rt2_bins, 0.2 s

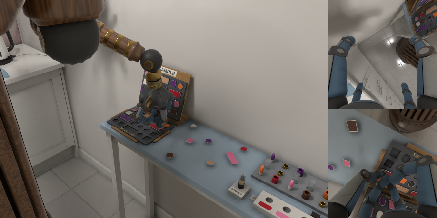R 503 -229 54, 8 -7 -99, 57 82 -1, 7, tips 0 -10 178, 34 0 132, 0 17 178, 17 0 149. L 642 258 329, 0 0 -100, 0 -100 0, 195, tips 0 110 179, 110 0 179, 0 -110 179, -110 0 179. Base. Camera -353 -693 709, 76 39 -52, 46 -89 0

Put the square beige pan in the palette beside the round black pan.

0 129 165 128 129 127 154 255 128 128 128 128 128 128 128 128 128 128 128 128 128 128 128 128 128 128 0 128 128 128 128 128 128 128 128 128 128 128 128 128 128 128
